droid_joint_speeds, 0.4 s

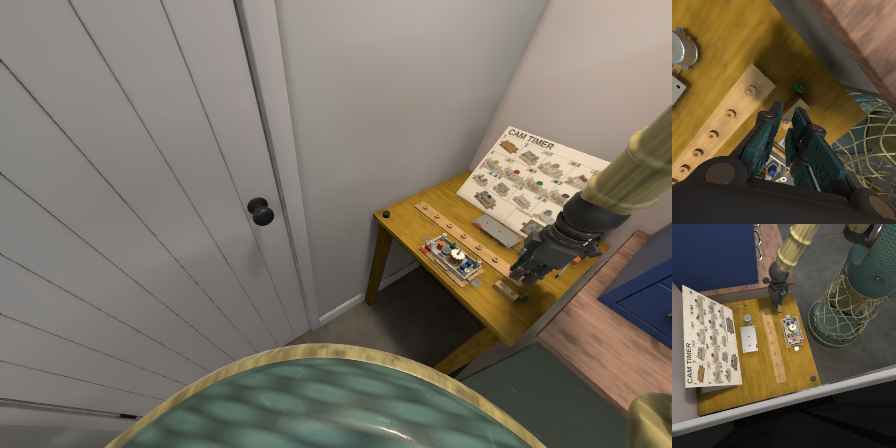R joints 150 5 -25 127 20 -25 70, 539 -427 887, 0 1 -100, -93 37 0, 15. Torso joints 564. Camera 129 13 1414, 69 12 -72, 17 -98 0

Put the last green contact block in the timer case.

[-0.10, 0.10, -0.07, 0.04, 0.15, 0.14, 0.13, 0.86, 0.000]
